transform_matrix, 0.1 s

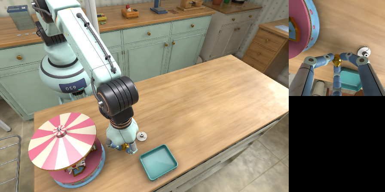R 599 121 46, 0 0 -100, 18 98 0, 18, tips 0 -16 146, 15 8 146, -15 9 146. Base. Camera 842 59 548, -62 33 -71, 45 89 3
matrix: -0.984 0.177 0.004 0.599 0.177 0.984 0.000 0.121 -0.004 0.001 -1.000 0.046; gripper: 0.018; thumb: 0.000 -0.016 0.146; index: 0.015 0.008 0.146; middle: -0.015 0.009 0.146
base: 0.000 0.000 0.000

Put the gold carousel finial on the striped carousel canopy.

matrix: -0.984 0.176 0.003 0.599 0.176 0.984 0.001 0.121 -0.003 0.002 -1.000 0.100; gripper: 0.003; thumb: 0.000 -0.005 0.141; index: 0.001 0.000 0.138; middle: 0.000 0.000 0.138
